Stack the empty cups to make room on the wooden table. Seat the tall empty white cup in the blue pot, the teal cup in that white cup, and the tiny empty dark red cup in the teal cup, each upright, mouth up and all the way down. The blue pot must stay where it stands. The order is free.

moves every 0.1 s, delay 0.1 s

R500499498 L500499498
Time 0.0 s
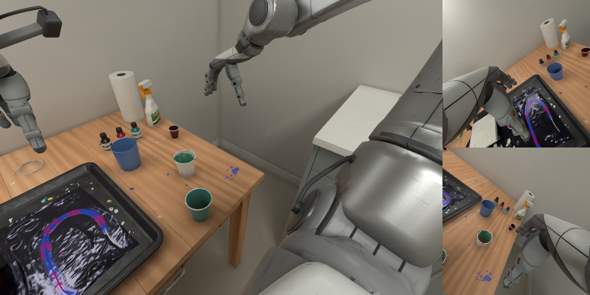C539 R502565388500600500424500566104t509490633i525612635m507613635r489613631e582484318 L417551325500600500575500434104t509510633i525388635m506387635r489387631e382509240

Ri499500500m500498500
Ri497500500m499479498r500489501
Ri494500500m498453484r499455493
Ri493500499m500441458r499437468
Rm501457454r500446443
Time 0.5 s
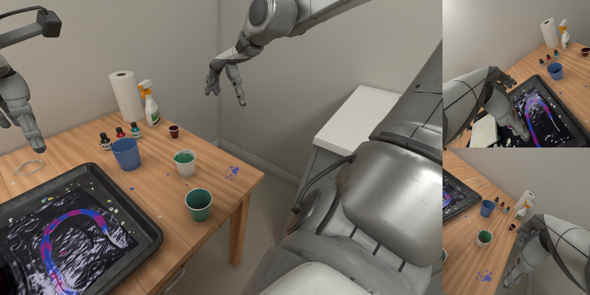C539 R502565388500600500425500566089t509490633i520612635m505577627r488583630e582484318 L417551325500600500575500434104t509510633i525388635m506387635r489387631e382509240

Rm502482466r501474449
Rm501496486r501494475
Rm500499493r501499493
Rm500500495r501500497
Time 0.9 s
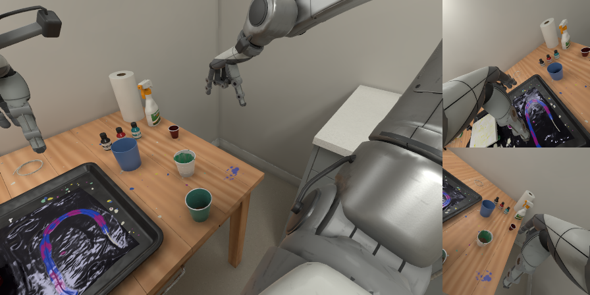C539 R502565388500600500425500566074t509490633i517612634m507547585r489543575e582484318 L417551325500600500575500434104t509510633i525388635m506387635r489387631e382509240

hold
R500500497t500504501i499493502r500501498
R499505490501498501500t501507501i499489502
R497513481501495502500t502510500i500487501
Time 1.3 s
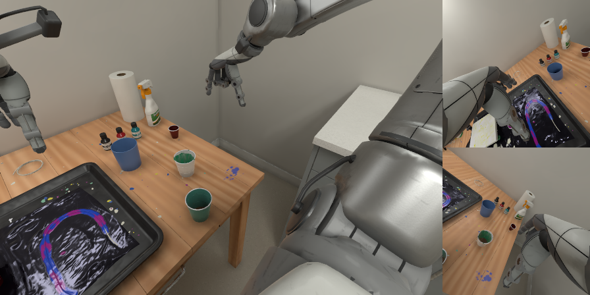C539 R501565388500600500424500565070t509492634i516609635m507547580r489543571e582484318 L417551325500600500575500434104t509510633i525388635m506387635r489387631e382509240

R495522470502492504500t502510500i500488500
R494530463503489505500t502510500i500490500
R492534458503488505500t502510500i500491500
R492535456502488505500t502510500i500490500
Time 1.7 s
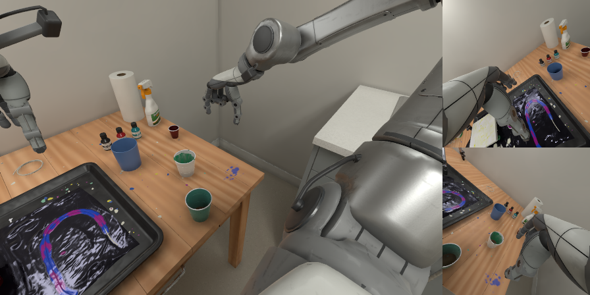C539 R499576376494600503417493555050t511505634i516593636m507547580r489543571e588488318 L417551325500600500575500434104t509510633i525388635m506387635r489387631e382509240

R491535456502488506500t502511500i500489500
R492535457502488506500t502511500i500489500
R493536459502487506500t502510500i500489500
R493538461503487506500t501508500i500489500
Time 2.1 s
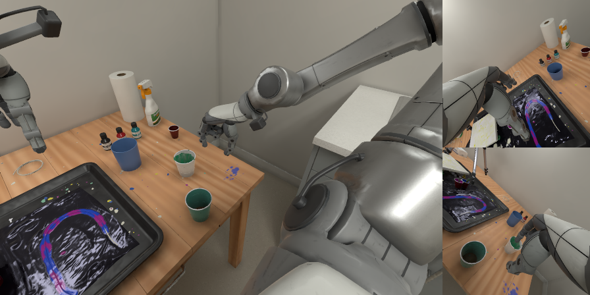C539 R495591358485599505410484540030t513518634i516580636m507547580r489543571e594497323 L417551325500600500575500434104t509510633i525388635m506387635r489387631e382510240

R494539467503487505500t501507500i500494499
R496539475502489504500t501508500i500494499
R497532484501491504500t500502500i500498499
R499524491501494502500t500505499i501490498m500500499r500500499
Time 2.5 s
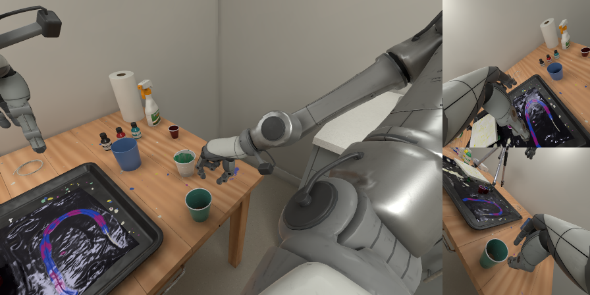C539 R492605347478597506406477525018t514526634i517572635m507547580r489544571e597512333 L417551325500600500575500434104t509510633i525388635m506387635r489387631e382509240

R500514496501497501500t500499500i500501500m500500501r501500500
R501508498500499500500t500503500i499500501m500500501r500500501
Rt500503501m500500501r500500501
Rt500504499i500498499m500500499
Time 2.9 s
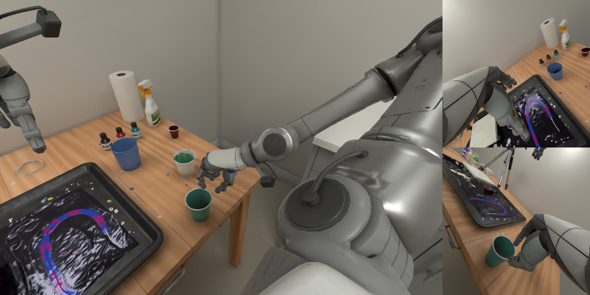C539 R492613345474597506405474519014t515529634i516570635m507547581r490543572e598519338 L417551325500600500575500434104t509510633i525388635m506387635r489387631e382509240

R500499499t502518495i503483494m500500497r500500497
Rt500502500i500498500m500500499r500500499
Rt500508499i501493499m500500499r500500498
Rt500510497i501491497m500500497r500500497
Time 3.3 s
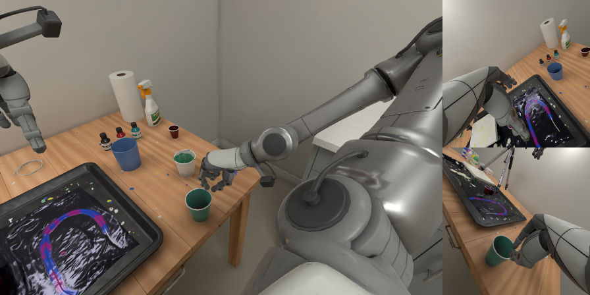C539 R492613345475597505405474519000t517538632i518562633m507547579r489544570e597519338 L417551325500600500575500434104t509510633i525388635m506387635r489387631e382509240

Rt499494501i499507501m500500501r500500501
hold
Rt498489503
hold
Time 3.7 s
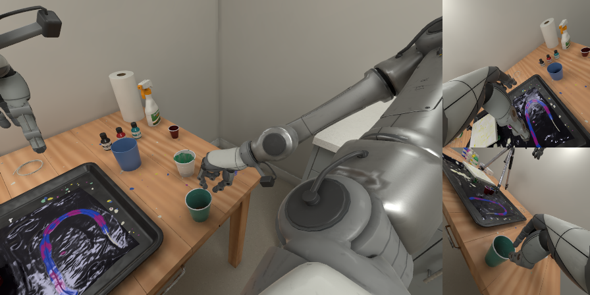C539 R492613345475597505405474519007t516534633i517567634m507547580r489543571e597519338 L417551325500600500575500434104t509510633i525388635m506387635r489387631e382509240

R500498497
Ri500501501
hold
hold
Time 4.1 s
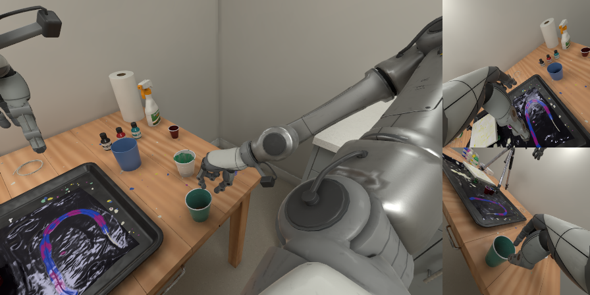C539 R492613345475597505405474519011t515531634i517570636m507547580r489544571e597519338 L417551325500600500575500434104t509510633i525388635m506387635r489387631e382509240

hold
R499507494
R498515490
R499521490
R500521494t501502500i500497500
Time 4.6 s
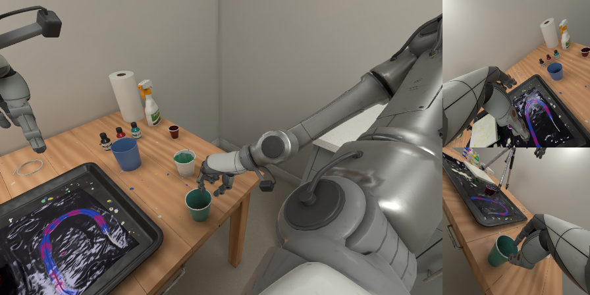C539 R492616343475597505405474519011t515531634i517570636m507547580r489544571e596520340 L417551325500600500575500434104t509510633i525388635m506387635r489387631e382509240

R500517497t501506500i500494500
R500511498i500494500
R500505498t501505500i501493500
Rt501505500i501493500
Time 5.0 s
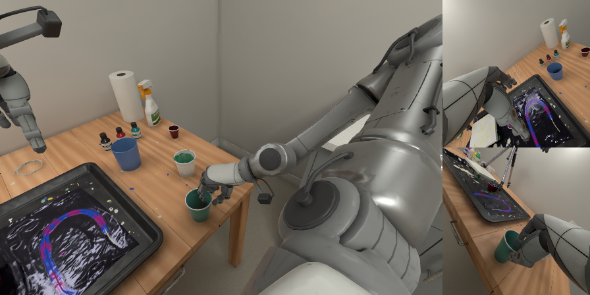C539 R491623342475597505405474519004t516536634i517565636m507547580r489544571e593525345 L417551325500600500575500434104t509510633i525388635m506387635r489387631e382509240

R500499499t501504500i501493500
Rt501504500i501493499
Rt501505500
Rt500501499
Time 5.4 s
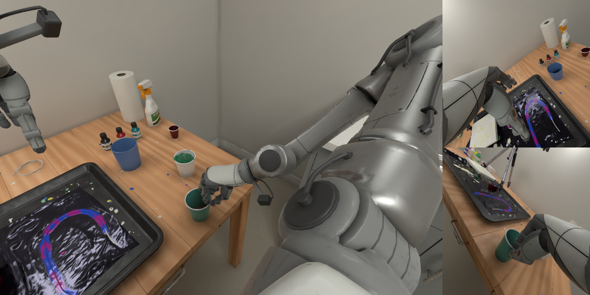C539 R492624342475597505405474519000t517541635i518558636m507547580r489544571e593526345 L417551325500600500575500434104t509510633i525388635m506387635r489387631e382509240

Rt501514495i502485495m500500499r500500499
Rt503526488i505473487m500500496r500500497
Rt504534483i507466481
Rt504534483m500500497r500500497
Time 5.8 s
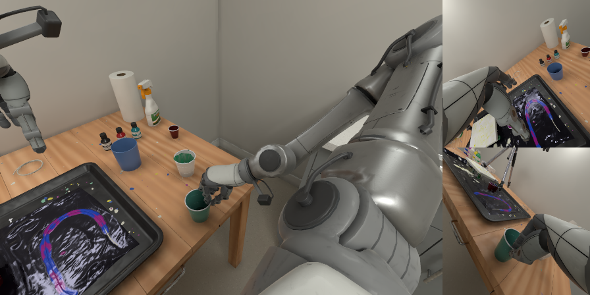C539 R492624342475597505405474519000t517542634i518555636m507547579r489544570e593526345 L417551325500600500575500434104t509510633i525388635m506387635r489387631e382509240

R500497499t504534483i507467481m500500497r500500497
R500488498500499500500t504534483m500500497r500500497
R500478498t504534483m500500497r500500497
R500474500500499500500t504534483m500500497r500501497
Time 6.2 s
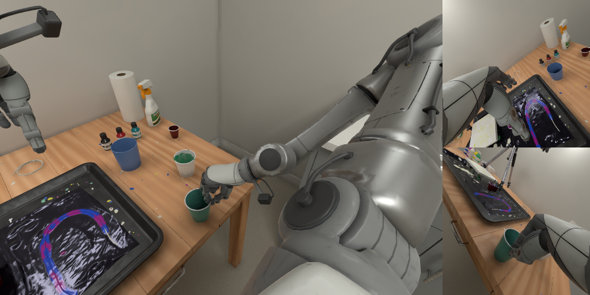C539 R492622342475597505405474518000t517543634i518555635m507547574r489544566e594525344 L417551325500600500575500434104t509510633i525388635m506387635r489387631e382509239

R498474502500499500500t504534483m500500497r500501497
R498475503500499500500t504534483m500500497r500501497
R498476503t504534483m500500497r500501498
R497478507500499500500t504534483m500501498r500501498e514508490
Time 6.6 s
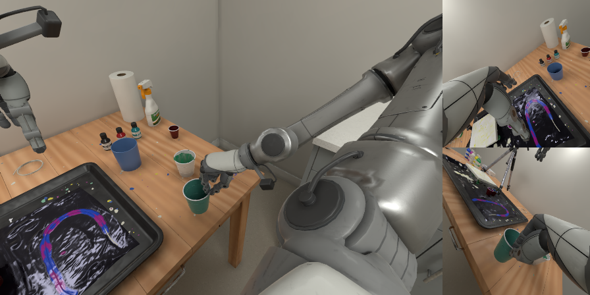C539 R491612343475597505405474517000t517543634i518555635m507547570r489545562e597518338 L417551325500600500575500434104t509510633i525388635m506387635r489387631e382509240

R495481512t504534483m500501498r500501499e513517495
R493482516500499501500t504534483r500501499e509516498
R493483518500499500500t504534483e502509502
R491485522500498500500t504534483
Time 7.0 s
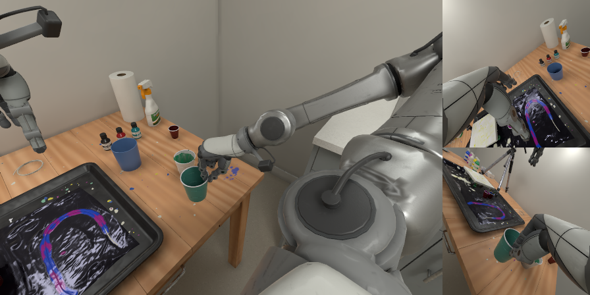C539 R490603348475597504405474516000t517543634i518555635m507548568r489546560e602522334 L417551325500600500575500434104t509510633i525388635m506387635r489387631e382510240

R487489534t504534483
R483492546500498501500t504534483
R481495551t504534483
R482496552501499500500t504534483
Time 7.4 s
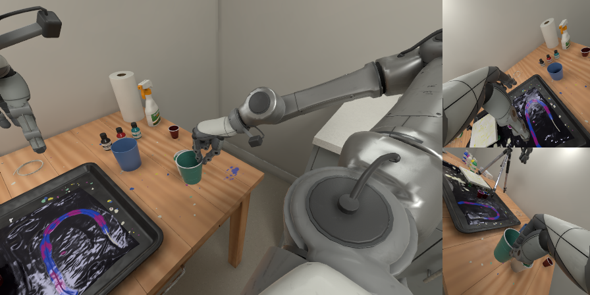C539 R485599362475597503404475513000t517543634i518555635m507548568r489546560e599526339 L417551325500600500575500434104t509510633i525388635m506387635r489387631e382510240

R483497548502499500500t504534483
R485497542502499501500t504534483
R489498532t504534483
R493498523501500500500t504534483
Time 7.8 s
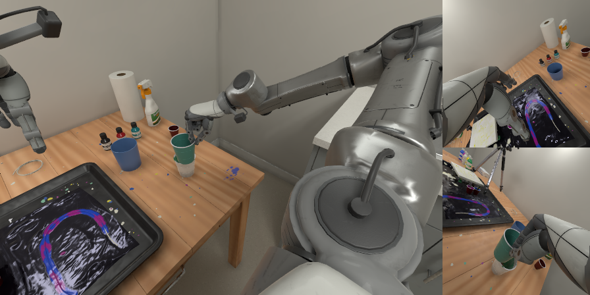C539 R477598382474597502404474511000t517543634i518555635m507548568r489546560e589526349 L417551324500600500575500434104t509510633i525388635m506387635r489387631e382509239

R496498512t504534483
R497498505t504534483
R499499501t504534483
Rt504534483
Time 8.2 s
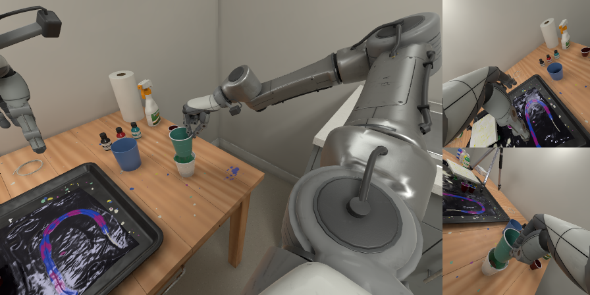C539 R475598389474597502404474510000t517543634i518555635m507548568r489546560e585526352 L417551324500600500575500434104t509510633i525388635m506387635r489387631e382509239

Rt504534483
Rt504534483
Rt504534483
Rt504534483
Rt504534483
Rt504534483
R500501498t504534483
R500508498501500501500t504534483
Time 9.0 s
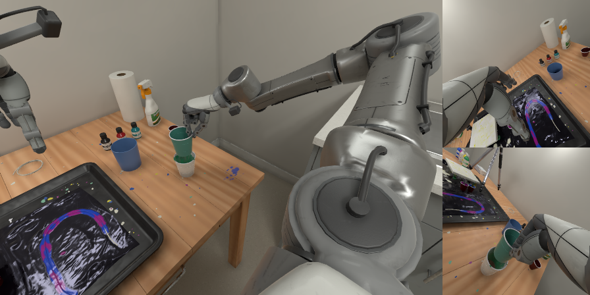C539 R475598390474597503404474510000t517543634i518555635m507548568r489546560e585526352 L417551324500600500575500434104t509510633i525388635m506387635r489387631e382509239

R501517498501500502500t504534483
R501525498t504534483
R501528499t504534483
R500525499t504534483
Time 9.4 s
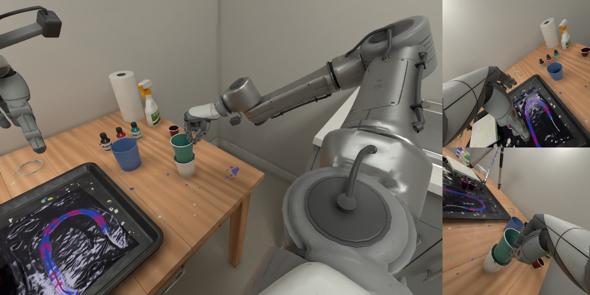C539 R475606390473596503404472510000t517543634i518555635m507548568r489546560e584527353 L417551324500600500575500434104t509510633i525388635m506387635r489387631e382509239

R500520498t504534483
R500514498t504534483
R501511498t504534483i507467482
R501508498t504534483
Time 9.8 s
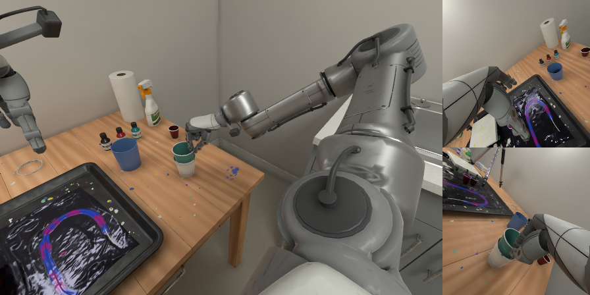C539 R475615390472596503404472510000t517543634i518555635m507548568r489546560e582531355 L417551324500600500575500434104t509510633i525388635m506387635r489387631e382509239

R501506499t504534483
R500503499t504533483i507466481
R500501499t504533483
R499499499t504533483
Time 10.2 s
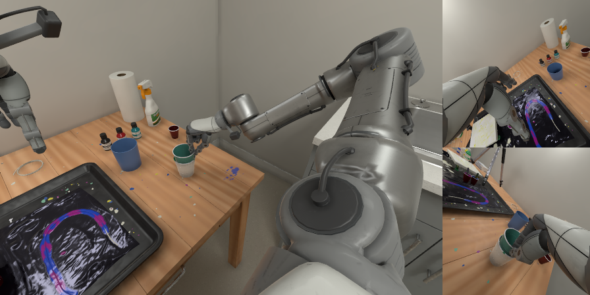C539 R475617390472596504405472510000t517543634i518555636m507548568r489546560e582532356 L417551325500600500575500434104t509510633i525388635m506387635r489387631e382509240

R499494499t504533484
R500486499t504533484
R500481499t504533483
R500483498t504533483
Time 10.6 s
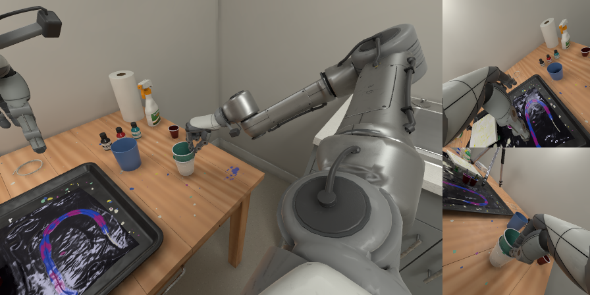C539 R475613390473596504404472510000t517543634i518555636m507548568r489546560e583531355 L417551324500600499575500434104t509510633i525388635m506387635r489387631e383509239

R500489498t504533483
R500494499t504533483
Rt504533483
Rt504533483
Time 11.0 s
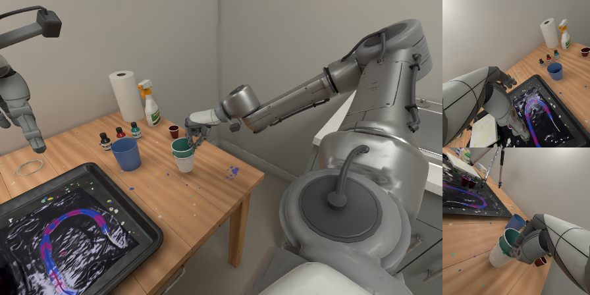C539 R475610390473596504404472510000t517543634i518555636m507548568r489546560e583529354 L417551324500600500575500434104t509510633i525388635m506387635r489387631e382509239

R500498498t504533483
Rt504533483
Rt504533483
Rt504533483
Rt504533483
R500495499t504533483
R500486499t504533483
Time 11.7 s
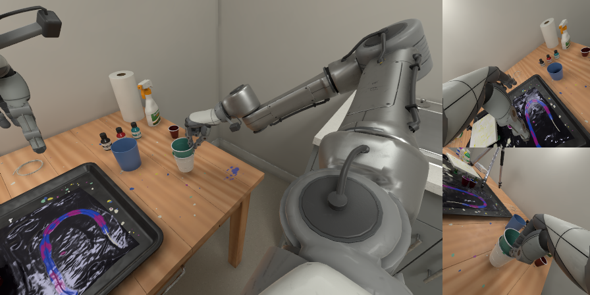C539 R475610390473596503404472510000t517543634i518555636m507548568r489546560e583529354 L417551324500600500575500434104t509510633i525388635m506387635r489387631e382509239

R499474499t504533483
R495460499500500499500t504533483
R488454500500501498500t504533483
R475458503499502498500t504533483
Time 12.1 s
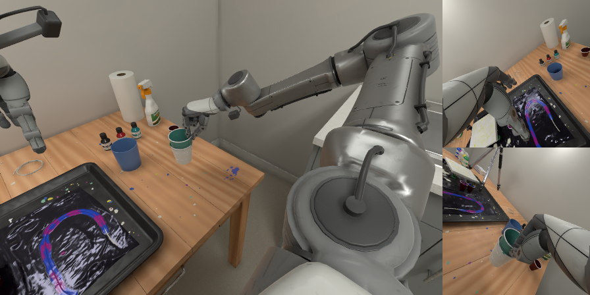C539 R474600390473596504404472510000t517543634i518555636m507548568r489546560e584526352 L417551324500600500575500434104t509510633i525388635m506387635r489387631e382509239

R463466505499501498500t503533483
R453478507499501498500t503533483
R448488508t503533483
R446494507500501499500t503533483e446489520
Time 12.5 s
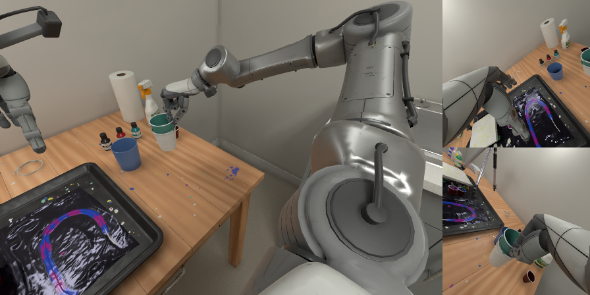C539 R461586392476597504404476512000t517543634i518555636m507548568r489546560e574522357 L417551325500600500575500434104t509510633i525388635m506387635r489387631e382509239

R446497507t503533483e444490517
R446497507501501499500t503533483e444494515
R448497507t503533483e445498512
R451497507501502500500t503533483e449500509
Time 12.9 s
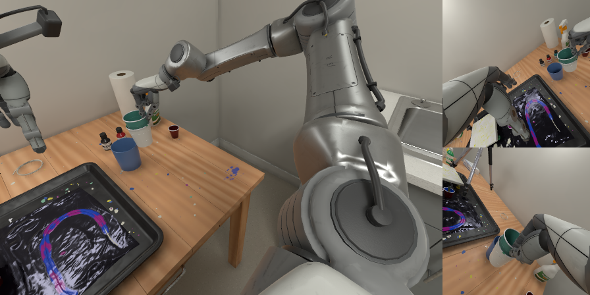C539 R438585396478598503403478513000t517543634i518555636m507548568r489546560e552517364 L417550324500600500575500434104t509510633i525388635m506387635r489387631e383509239

R458498506501502500500t503533483
R468498504501501500500t503533483
R478499502t503533483
R488499501t503533483
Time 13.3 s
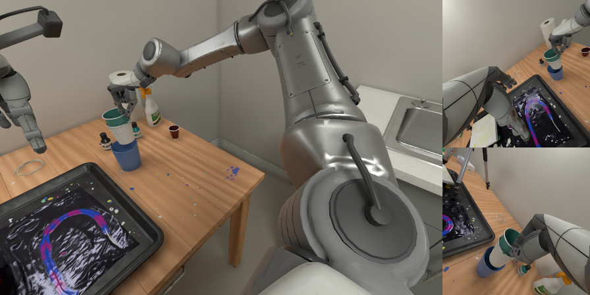C539 R420584400479598503403479515000t517543634i518555636m507548568r489546560e535517367 L418551324500600500575500434104t509510633i525388635m506387635r489387631e383509239

R494499500t503533483
Rt503533483
Rt503533483
Rt503533483
Rt503533483
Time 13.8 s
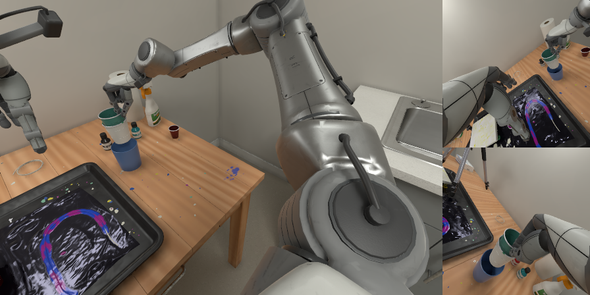C539 R417585400479598504403479515000t517543634i518555636m507548568r489546560e531518367 L418551324500600500575500434104t509510633i525388635m506387635r489387631e383509239

Rt503533483
Rt503533483
Rt503533483
Rt503533483
Rt503533483
Rt503533483
Rt503533483
R501498498t503533483
Rt503533483
Rt503533483
Rt503533483
Rt503533483
R500505498t503533483
R501515497t503533483
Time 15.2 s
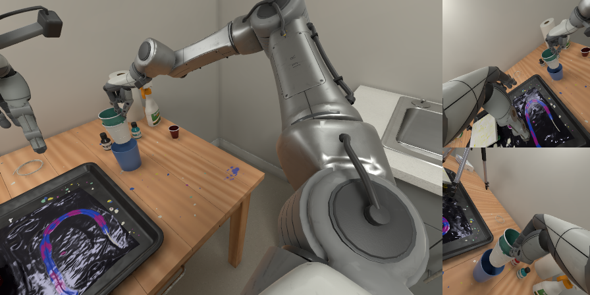C539 R417585400479598504403478515000t517543634i518555636m507548568r489546560e531517367 L418551324500600500575500434104t509510633i525388635m506387635r489387631e383509239

R501524498t503533483
R501529499t503533483
R500531499t503533483
R500532498t503533483
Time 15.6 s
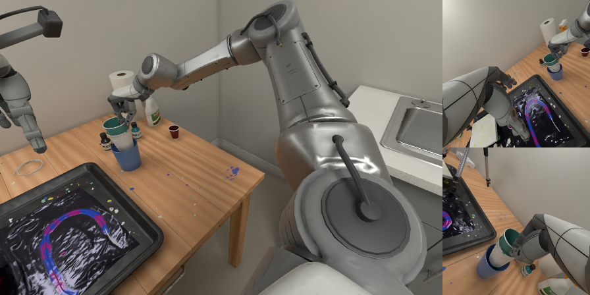C539 R418595400479598504403479515000t517543634i518555636m507548568r489546560e531523369 L418551324500600500575500434104t509510633i525388635m506387635r489387631e383509239

R500531498t503533483
R501529498t503533483
R501524498t503533483
R500517498t503533483
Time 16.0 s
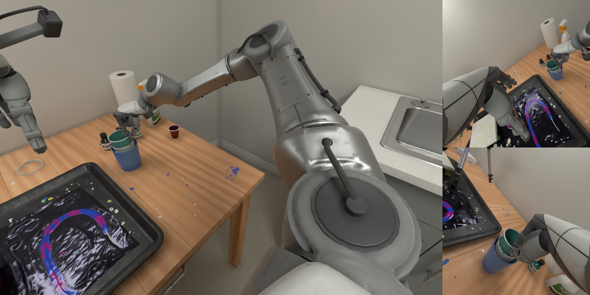C539 R418609400479598504403479515000t517543634i518555636m507548568r489546560e530531371 L418551324500600500575500434104t509510633i525388635m506387635r489387631e383509239

R500512499t503533483
R500508498t503533483
R500505498t503533483
Rt503533483
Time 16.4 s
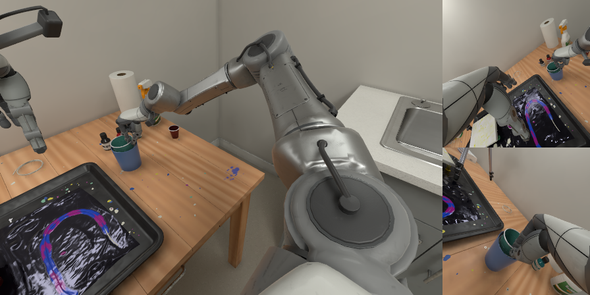C539 R418614400479598504403479515000t517543634i518555636m507548568r489546560e529536372 L418551324500600500575500434104t509510633i525388635m506387635r489387631e383509239

Rt503533483
Rt503533483
Rt502530486i506469483
Rt501514495i503485494
Rt500500499i500501500
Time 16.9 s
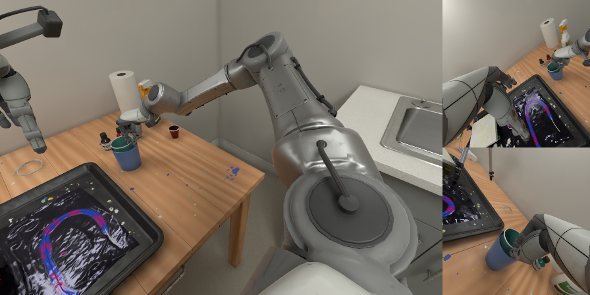C539 R418614400479598504403478515000t517543634i518555636m507548568r489546560e529537372 L418551324500600500575500434104t509510633i525388635m506387635r489387631e383509239

R500498499t500499500
Ri498500500
Rt500499500i499500500
Rt500499500i500501500
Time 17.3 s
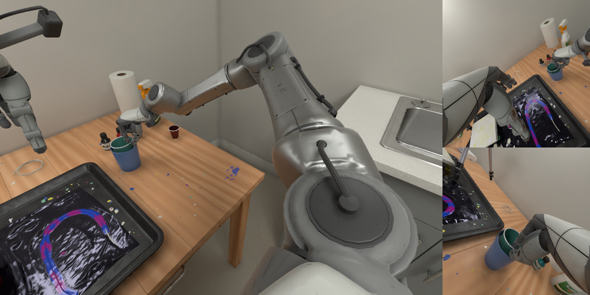C539 R417614400479598504404478515000t517541634i518558636m507548568r489546560e529537372 L418551324500600500575500434104t509510633i525388635m506387635r489387631e383509239

Rt499495500i499506499m500499502r500499502
Rt499492500i499512498m500499506r500498505
Rt499492500m500498508r500499506
Rt499493500i499505500m500498506r500499506
